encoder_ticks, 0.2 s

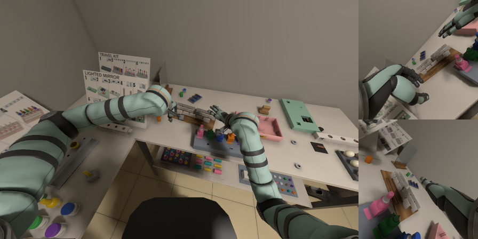R joints 18 15 -7 120 41 -96 43, 496 -183 145, 22 10 -97, 97 12 23, 25, tips 47 87 63, 23 121 81, 4 129 86. L joints 69 39 -58 114 76 -106 102, 474 33 211, 1 0 -100, -97 23 -1, 25, tips 13 -21 105, 20 -58 105, 5 -58 105. Torso joints 291. Base. Head 0 45. Camera 114 0 616, 65 0 -76, 0 -100 0
2256,2214,1970,3416,2511,960,2538,25,47,87,63,23,121,81,4,129,86,2833,2486,1383,3346,2908,841,3206,25,13,-21,105,20,-58,105,5,-58,105,291,0,0,2048,2049,2560

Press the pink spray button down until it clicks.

2235,2193,1886,3366,2341,1159,2541,25,48,87,63,22,120,81,4,129,86,2811,2584,1420,3410,2955,847,3192,25,13,-21,105,20,-58,105,6,-58,105,292,0,0,2048,2049,2560
